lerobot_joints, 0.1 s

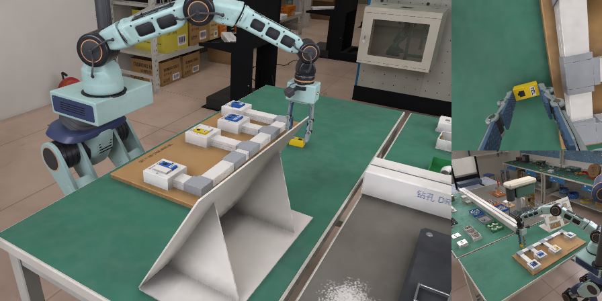R joints -21 62 12 55 -12 64 118, 620 295 41, -1 0 -100, -100 -8 1, 48. Torso joints 332. Base. Camera 1078 -928 613, -46 76 -45, 85 53 2
{"j1.pos": -21.0, "j2.pos": 62.3, "j3.pos": 12.4, "j4.pos": 54.7, "j5.pos": -12.3, "j6.pos": 64.4, "j7.pos": 118.0, "grip.pos": 35, "t1.pos": 332.3, "forward.pos": 0.0, "left.pos": 0.0, "turn_left.pos": 0.0}

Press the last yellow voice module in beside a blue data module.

{"j1.pos": -20.9, "j2.pos": 61.4, "j3.pos": 12.7, "j4.pos": 54.9, "j5.pos": -12.4, "j6.pos": 65.2, "j7.pos": 117.1, "grip.pos": 27, "t1.pos": 332.4, "forward.pos": -0.1, "left.pos": -0.1, "turn_left.pos": 0.0}
